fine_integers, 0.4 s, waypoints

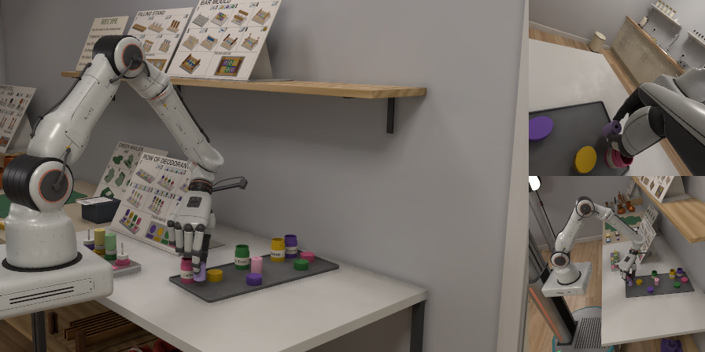R 477 29 70, -3 -3 -100, -72 -69 4, 13, tips 21 42 176, 22 90 178, 9 62 97, -14 57 86, -30 57 78. Base. Camera -337 -1416 626, 57 80 -19, 82 -58 1
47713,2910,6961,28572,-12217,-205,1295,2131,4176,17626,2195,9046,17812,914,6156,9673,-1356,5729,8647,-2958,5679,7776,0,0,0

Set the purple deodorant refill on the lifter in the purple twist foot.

46437,6637,13755,28551,-12211,-223,0,2228,5126,17413,2292,8150,17595,921,6180,9046,-1412,5889,8019,-3025,5866,7302,53,-19,-3
